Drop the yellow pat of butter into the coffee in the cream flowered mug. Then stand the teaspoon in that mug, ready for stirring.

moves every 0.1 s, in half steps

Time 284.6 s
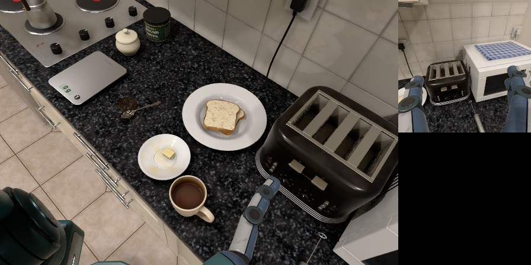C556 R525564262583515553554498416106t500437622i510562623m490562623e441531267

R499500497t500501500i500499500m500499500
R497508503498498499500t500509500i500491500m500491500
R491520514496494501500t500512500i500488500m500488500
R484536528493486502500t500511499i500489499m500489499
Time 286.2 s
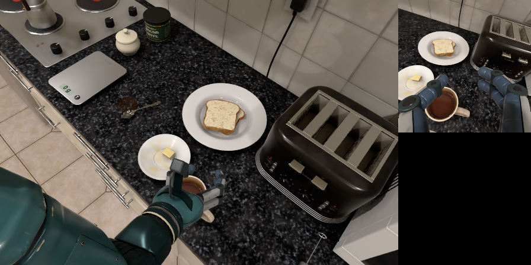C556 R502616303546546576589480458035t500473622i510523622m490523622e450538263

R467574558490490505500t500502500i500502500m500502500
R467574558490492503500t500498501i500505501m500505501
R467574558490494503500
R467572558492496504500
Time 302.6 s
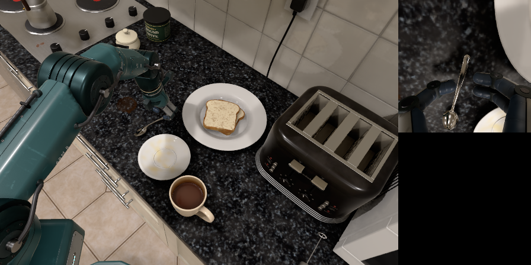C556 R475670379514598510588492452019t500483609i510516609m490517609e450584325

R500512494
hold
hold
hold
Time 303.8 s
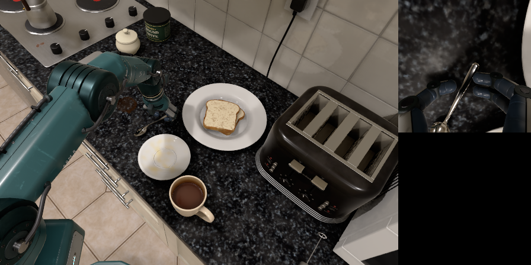C556 R475675380512598513596492472019t500483609i510516609m490517609e452588325

R499506496
R499508496
R499508496
R499496496
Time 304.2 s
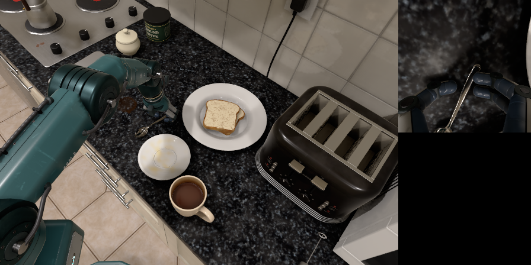C556 R475676380512598513596492472019t500483608i510516609m490517609e452590325

R500496494
hold
hold
R499498496
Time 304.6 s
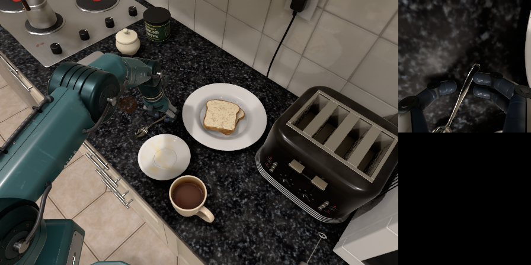C556 R475676380512598513596492472019t500483608i510516609m490517609e452589325

hold
Rt500505500i500495500m500495500
hold
Ri500495500m500495500
Rt500503500i500495500m500495500
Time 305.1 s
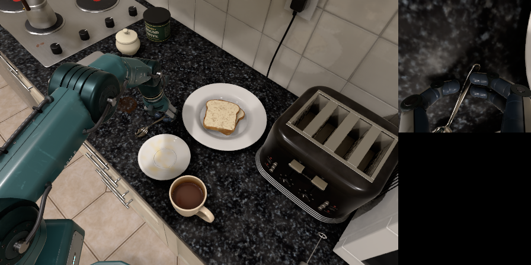C556 R475676380512598513596492472011t500487608i510512609m490512609e452589325

Rt500503500i500495500m500495500
Rt500503500i500495500m500495500
Rt500504500i500495500m500495500
Rt500504500i500495500m500495500
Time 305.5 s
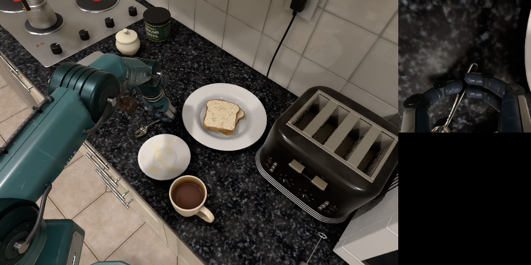C556 R475676380512598513596492472002t500491609i510507610m490507610e452589325

Rt500500499i500499499m500499499
Rt500501498i500499498m500498498
Rt500502497m500497497
R499500496t500503498i500498499m500496498
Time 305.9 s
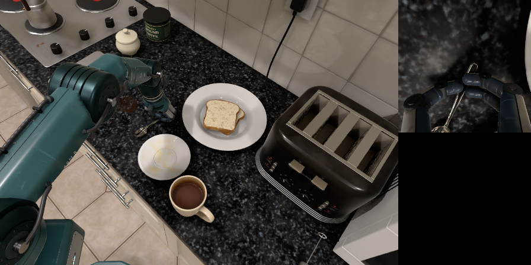C556 R475676380512598513596492472000t500491608i510504608m490506609e452589325

hold
Rt500503499
Rt500504498i500498499m500495498
hold
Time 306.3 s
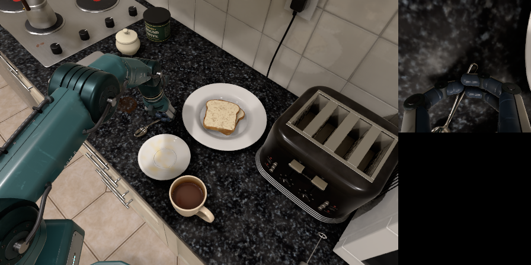C556 R475676380512598513596492472000t500492608i510503607m490506609e452589325

hold
hold
hold
hold
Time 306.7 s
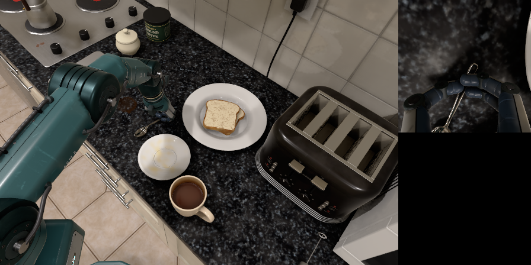C556 R475676380512598513596492472000t500492608i510502607m490506609e452589325

hold
hold
hold
hold
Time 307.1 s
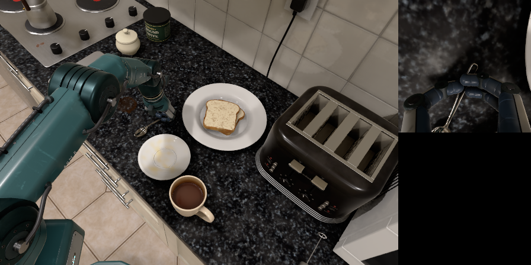C556 R475676380512598513596492472000t500492608i510502607m490506609e452589325

hold
hold
hold
hold
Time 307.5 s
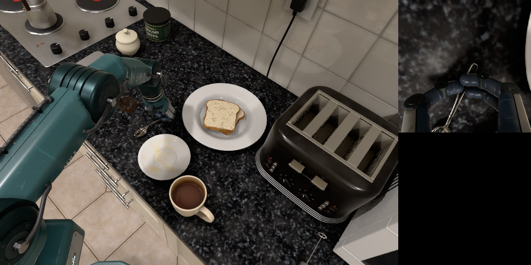C556 R475676380512598513596492472000t500492608i510502607m490506609e452589325

hold
hold
hold
hold
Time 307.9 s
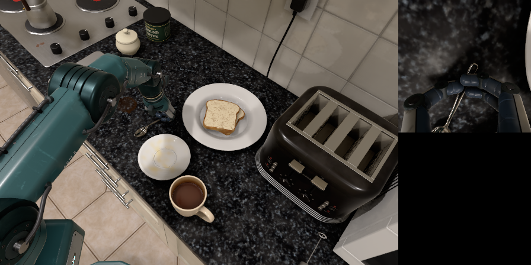C556 R475676380512598513596492472000t500492608i510502607m490506609e452589325

hold
hold
hold
hold
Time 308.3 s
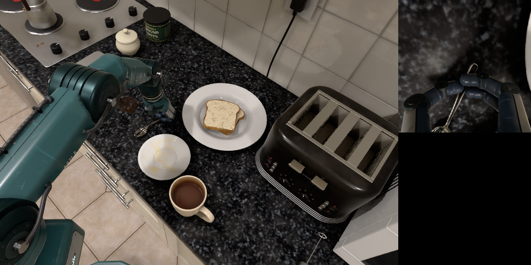C556 R475676380512598513596492472000t500492608i510502607m490506609e452589325

hold
hold
hold
hold
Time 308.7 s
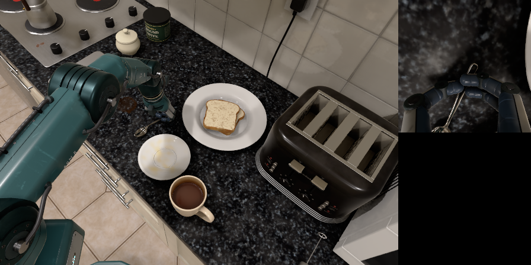C556 R475676380512598513596492472000t500492608i510502607m490506609e452589325

hold
hold
R500484494
R500464494503498499500
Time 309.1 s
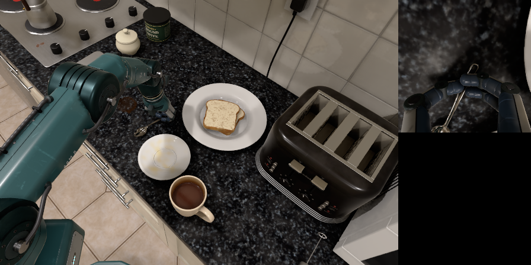C556 R475674380512598513596492472000t500492608i510502607m490506609e452588325

R502444488509494493500t500503499
R505428480516492484500t500502500i500501501
R508418471521488482500
R511412462524484481500i500500501
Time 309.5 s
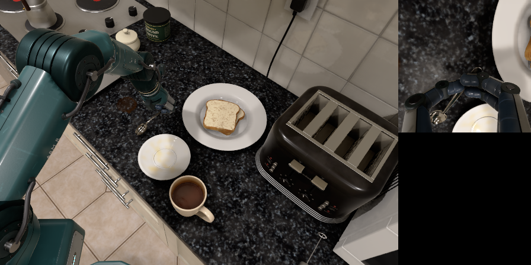C556 R477660377520595525596486477000t500492608i510502607m490505609e449568321

R517412453526484480500m500495497
R519416445526486480500
R521418440527486484500t500503499
R523420434527486484500t500503497m500496498
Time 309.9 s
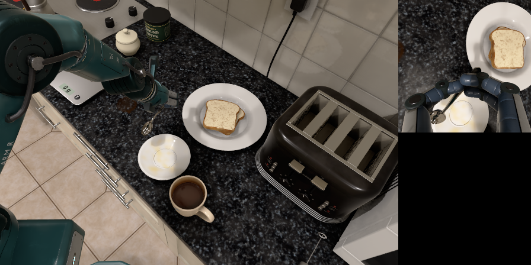C556 R481640366529583547596476484000t500492609i510502608m490505609e445550306

R532426428526490486500
R535432423527492488500
R539440418527492490500t500504498
R541448413528494493500
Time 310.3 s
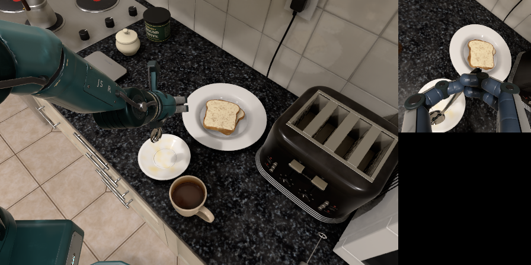C556 R488625350532568566594470486000t500492608i510501607m490505609e445539290

R543462407528496493500
R545476403527498495500e539500450
R545490403527500497500e550512454
R541498406527502497500e555524453
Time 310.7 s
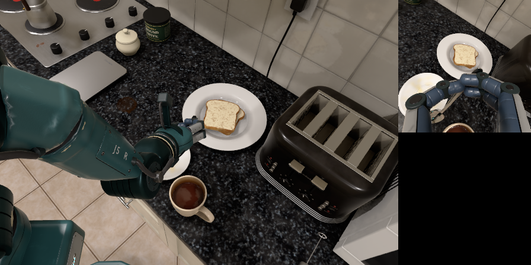C556 R497619330533552579593469481000t500493608i510502607m490505609e453538277

R537504418524502498500e552532455
R528510432518502498500i500499500m500496498e546530459
R522512450510502497500t500504497e533524467
R515512469504502499500
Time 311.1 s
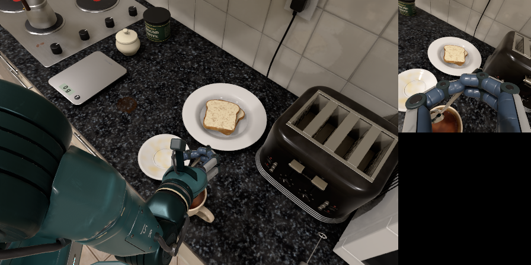C556 R503620316535540585592470475000t500493608i510501608m490505609e463544268

R505506485t500503498
R501502492500500500500
hold
hold
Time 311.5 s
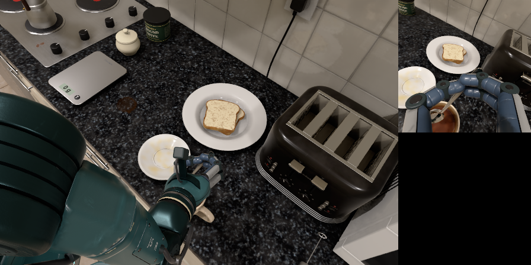C556 R504621314535539585592470475000t500493608i510501608m490505610e465545267

R501498498
hold
hold
hold
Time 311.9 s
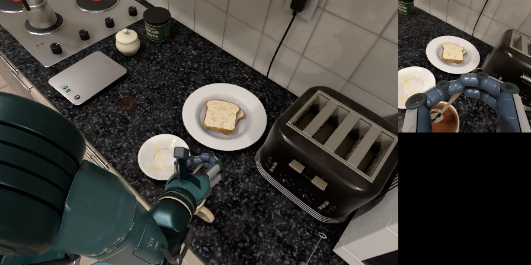C556 R504621314535539585592470475000t500493608i510501608m490505610e464545267

hold
R499514497497498497500
R499530497494496494500
R499546497490492492500
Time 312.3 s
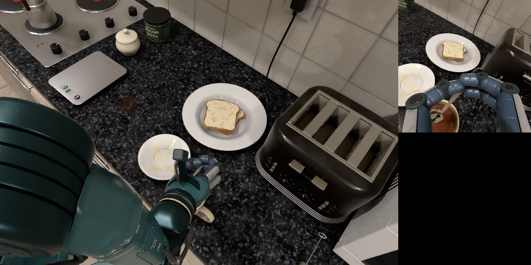C556 R504624314535540585592468477000t500493608i510501608m490505610e467547267

R499556497488492492500
R499556497492494493500
R498552499
R499546497498500499500
